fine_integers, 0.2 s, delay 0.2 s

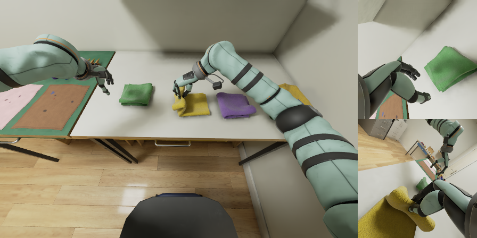R 570 -5 853, 0 15 -99, -6 99 15, 3, tips 12 26 105, 18 42 105, 3 42 106. L 581 280 891, -1 0 -100, -99 -11 1, 46, tips 13 -10 105, 18 -68 105, 3 -69 105. Base. Head 0 41. Camera 219 1 1225, 54 0 -84, 0 -100 0
56982,-481,85333,-940,31266,2313,335,1209,2601,10481,1825,4163,10537,293,4230,10567,58121,28032,89135,23334,-20985,-104,4600,1313,-995,10459,1804,-6850,10539,314,-6861,10512,0,0,0,14,7219

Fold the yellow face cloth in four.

57166,-2816,84283,-953,31291,2331,33,1917,6945,7835,1314,1150,8533,511,2628,9560,58120,28051,89126,23336,-20984,-103,4599,1309,-982,10406,1800,-6844,10542,296,-6853,10456,-15,-2,-1,-3,7216
